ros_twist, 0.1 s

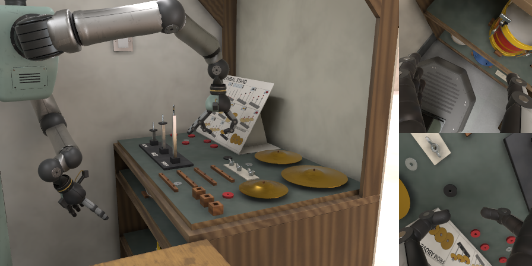R 647 -252 912, -1 -1 -100, -79 61 0, 42, tips 0 -31 129, 23 102 130, 0 29 131, -23 103 129. L 208 -81 650, 53 15 -83, 37 -93 6, 126, tips 0 76 145, 23 -74 147, 0 -74 147, -23 -74 147. Base. Camera -152 -1368 1254, 53 82 -24, 84 -54 -1

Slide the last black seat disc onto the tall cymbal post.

right_twist: {linear: {x: 0.064, y: -0.072, z: -0.135}, angular: {x: -0.02, y: 0.01, z: -0.10}}
right_gripper: {position: 0.043}
right_thumb: {thumb_x: 0.000, thumb_y: 0.000, thumb_z: 0.000}
right_index: {index_x: 0.000, index_y: 0.000, index_z: 0.000}
right_middle: {middle_x: 0.000, middle_y: 0.000, middle_z: 0.000}
right_ring: {ring_x: 0.000, ring_y: 0.000, ring_z: 0.000}
left_twist: {linear: {x: 0.000, y: 0.000, z: 0.000}, angular: {x: 0.00, y: 0.00, z: 0.00}}
left_gripper: {position: 0.126}
left_thumb: {thumb_x: 0.000, thumb_y: 0.000, thumb_z: 0.000}
left_index: {index_x: 0.000, index_y: 0.000, index_z: 0.000}
left_middle: {middle_x: 0.000, middle_y: 0.000, middle_z: 0.000}
left_ring: {ring_x: 0.000, ring_y: 0.000, ring_z: 0.000}
cmd_vel: {linear: {x: 0.000, y: 0.000}, angular: {z: 0.00}}
